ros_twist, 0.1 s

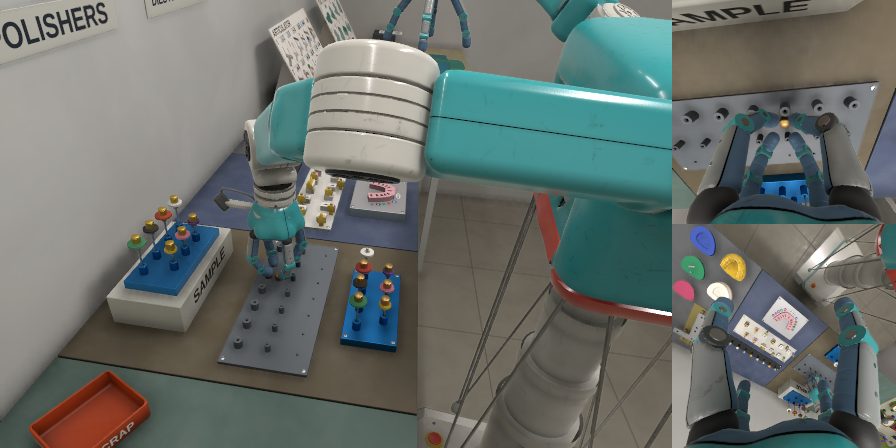R 355 -223 1182, 0 0 -100, 0 100 0, 126, tips 0 -73 123, 72 0 123, 0 72 123, -72 0 123. L 514 147 883, 0 -1 -100, 72 -70 1, 20, tips 0 16 123, 16 0 123, 0 -17 123, -17 0 123. Camera 293 676 1341, 20 -81 -55, -96 -26 4

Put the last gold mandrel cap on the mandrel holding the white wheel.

right_twist: {linear: {x: 0.000, y: 0.000, z: 0.000}, angular: {x: 0.00, y: 0.00, z: 0.00}}
right_gripper: {position: 0.126}
right_thumb: {thumb_x: 0.000, thumb_y: 0.000, thumb_z: 0.000}
right_index: {index_x: 0.000, index_y: 0.000, index_z: 0.000}
right_middle: {middle_x: 0.000, middle_y: 0.000, middle_z: 0.000}
right_ring: {ring_x: 0.000, ring_y: 0.000, ring_z: 0.000}
left_twist: {linear: {x: -0.003, y: 0.004, z: -0.039}, angular: {x: 0.00, y: 0.00, z: 0.00}}
left_gripper: {position: 0.020}
left_thumb: {thumb_x: 0.000, thumb_y: 0.000, thumb_z: 0.000}
left_index: {index_x: 0.000, index_y: 0.000, index_z: 0.000}
left_middle: {middle_x: 0.000, middle_y: 0.000, middle_z: 0.000}
left_ring: {ring_x: 0.000, ring_y: 0.000, ring_z: 0.000}
